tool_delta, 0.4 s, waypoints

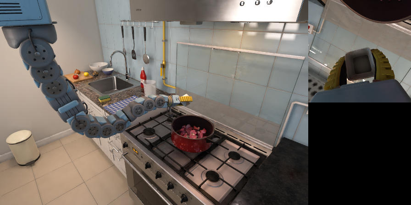R 201 507 1007, 88 23 41, -45 65 61, 60. Base. Camera 1621, -1 45 89, 100 3 0

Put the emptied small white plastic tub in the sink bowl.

R444535456472507433496 B500500500
